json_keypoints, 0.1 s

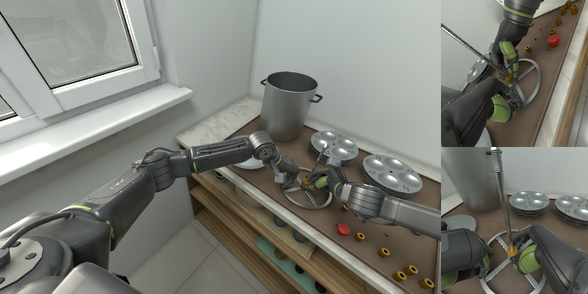R 577 -93 906, 17 59 -79, 94 -34 -5, 18, tips 8 35 122, 25 67 126, 6 68 125, -10 40 62, -21 40 56. L 548 -14 890, 1 0 -100, -57 82 -1, 0, tips 13 -45 122, 24 -46 122, 6 -53 125, -10 -43 56, -22 -42 51. Base. Camera 99 32 1437, 67 29 -68, 40 -92 0
{"right": {"points": [557.5, -163.7, 1000.6, 559.6, -86.4, 906.9, 595.1, -99.2, 904.8], "thumb": [7.7, 34.6, 122.3], "index": [24.5, 66.9, 125.9], "middle": [5.5, 67.9, 125.4], "ring": [-9.9, 40.3, 62.1], "little": [-21.0, 40.0, 56.0]}, "left": {"points": [546.3, -13.6, 1009.7, 542.4, -5.8, 889.6, 553.7, -22.3, 889.8], "thumb": [13.1, -44.7, 121.8], "index": [23.7, -46.2, 122.4], "middle": [5.6, -52.7, 124.6], "ring": [-10.1, -43.3, 55.8], "little": [-22.1, -41.8, 50.6]}, "base": [0.0, 0.0, 0.000]}

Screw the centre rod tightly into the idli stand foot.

{"right": {"points": [541.3, -158.3, 999.1, 569.6, -88.2, 905.3, 587.3, -99.9, 904.2], "thumb": [21.7, 65.6, 107.2], "index": [21.1, 45.6, 117.7], "middle": [5.0, 47.8, 116.4], "ring": [-9.9, 40.1, 59.9], "little": [-21.0, 40.0, 54.0]}, "left": {"points": [546.0, -13.4, 1005.7, 541.4, -4.9, 885.7, 552.7, -21.4, 885.7], "thumb": [20.1, -73.2, 105.0], "index": [19.9, -37.1, 117.1], "middle": [4.3, -36.9, 114.7], "ring": [-10.3, -43.5, 55.7], "little": [-21.7, -41.8, 50.5]}, "base": [-0.1, 0.0, 0.000]}
